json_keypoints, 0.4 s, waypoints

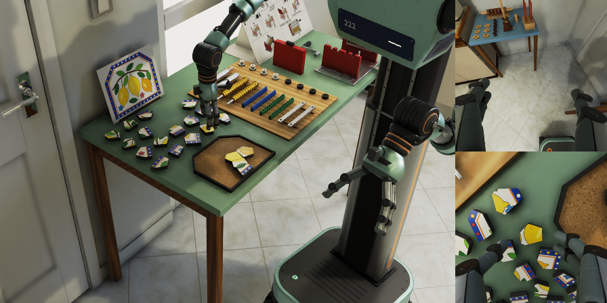R 274 -471 58, 0 0 -100, 38 92 -1, 73, tips 0 -45 145, 12 44 146, -12 44 147. L 470 249 299, 71 1 -70, -6 -100 -8, 126, tips 0 75 145, 12 -74 147, -12 -74 147. Base. Camera 1242 687 1130, -53 -57 -63, -75 67 2
{"right": {"points": [274.0, -470.3, 178.5, 256.0, -513.7, 58.7, 291.3, -428.0, 58.2], "thumb": [0.0, -45.5, 145.4], "index": [11.5, 44.4, 146.5], "middle": [-11.5, 44.3, 146.6]}, "left": {"points": [384.7, 247.7, 382.9, 465.6, 176.0, 293.1, 474.9, 321.4, 304.2], "thumb": [0.0, 75.1, 145.4], "index": [11.5, -74.1, 146.5], "middle": [-11.5, -74.1, 146.5]}, "base": [0.0, 0.0, 0.000]}

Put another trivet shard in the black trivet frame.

{"right": {"points": [274.4, -470.4, 157.7, 258.4, -508.8, 37.9, 289.7, -433.0, 37.5], "thumb": [0.0, -40.5, 145.3], "index": [11.5, 39.4, 146.5], "middle": [-11.5, 39.3, 146.6]}, "left": {"points": [384.6, 247.9, 382.8, 465.6, 176.1, 293.2, 474.9, 321.5, 304.2]}}
